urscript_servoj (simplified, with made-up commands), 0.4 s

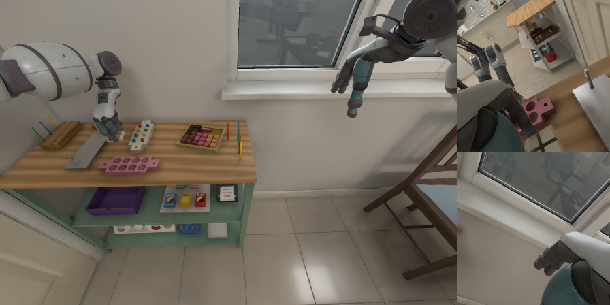R joints 102 50 -48 113 -122 97 -132, 747 -235 281, 0 0 -100, 100 0 0, 119, tips 21 -14 152, 30 130 154, 6 130 155. L joints 126 55 -109 63 115 -112 -154, 701 560 80, 1 0 -100, 95 32 1, 27, tips 21 -24 153, 23 -88 155, 9 -54 82. Torso joints 386. Base. Camera 231 14 519, 70 12 -70, 17 -99 0
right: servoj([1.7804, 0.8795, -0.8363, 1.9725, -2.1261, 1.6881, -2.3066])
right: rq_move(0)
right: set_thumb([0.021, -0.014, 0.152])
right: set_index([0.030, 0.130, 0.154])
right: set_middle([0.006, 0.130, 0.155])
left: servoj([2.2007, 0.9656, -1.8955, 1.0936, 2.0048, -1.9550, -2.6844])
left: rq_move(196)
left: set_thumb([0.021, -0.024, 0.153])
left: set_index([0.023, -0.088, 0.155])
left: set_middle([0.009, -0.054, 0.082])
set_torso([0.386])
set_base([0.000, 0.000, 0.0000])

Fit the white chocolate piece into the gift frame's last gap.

right: servoj([1.7795, 0.8812, -0.8354, 1.9743, -2.1255, 1.6874, -2.3060])
left: servoj([2.1774, 0.8777, -1.8403, 1.0838, 2.1732, -1.8563, -2.3148])
left: rq_move(228)
left: set_thumb([0.022, -0.036, 0.151])
left: set_index([0.024, -0.076, 0.152])
left: set_middle([0.009, -0.055, 0.079])
set_base([0.000, 0.000, -0.0002])
